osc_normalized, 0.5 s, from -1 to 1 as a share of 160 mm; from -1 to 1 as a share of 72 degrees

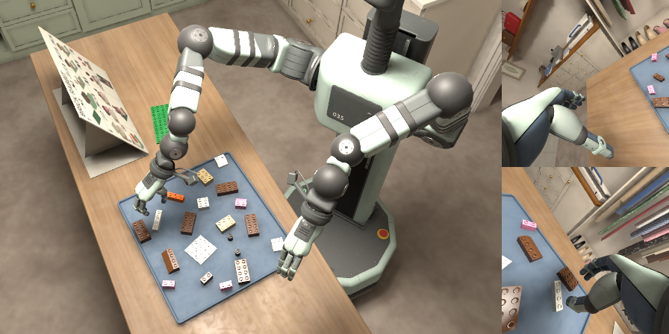R 591 -332 115, -1 0 -100, 94 -33 -1, 42, tips 13 11 104, 20 66 105, 5 65 105, -9 34 55. L 572 81 271, 0 0 -100, -100 0 0, 81, tips 13 10 103, 18 -89 104, 3 -89 105, -11 -90 102. Base. Camera 1022 268 1280, -48 -32 -82, -56 83 0

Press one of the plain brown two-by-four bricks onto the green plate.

[0.280, -0.126, -0.333, -0.006, 0.000, -0.084, 0.03, 0.000, 0.018, -0.002, 0.000, -0.012, 0.000, 0.000, -0.007, -0.003, 0.001, 0.000, 0.004, -0.002, 0.049, 0.000, 0.000, 0.000, 0.000, -1.00, 0.000, 0.000, 0.000, 0.000, 0.000, 0.000, 0.000, 0.000, 0.000, 0.000, 0.000, 0.000, 0.000, 0.000, 0.000]
